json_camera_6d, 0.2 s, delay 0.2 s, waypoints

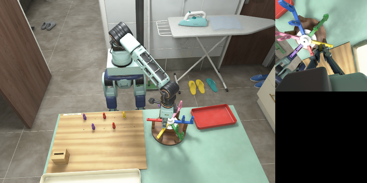R 147 180 1127, 1 67 74, -11 74 -66, 11. Base. Camera 1131, -2 -67 -74
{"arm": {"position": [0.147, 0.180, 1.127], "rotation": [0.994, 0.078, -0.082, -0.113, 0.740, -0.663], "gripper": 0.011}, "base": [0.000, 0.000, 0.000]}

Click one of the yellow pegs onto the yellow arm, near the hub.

{"arm": {"position": [0.148, 0.185, 1.132], "rotation": [0.994, 0.066, -0.086, -0.106, 0.734, -0.671], "gripper": 0.001}, "base": [0.000, 0.000, 0.000]}
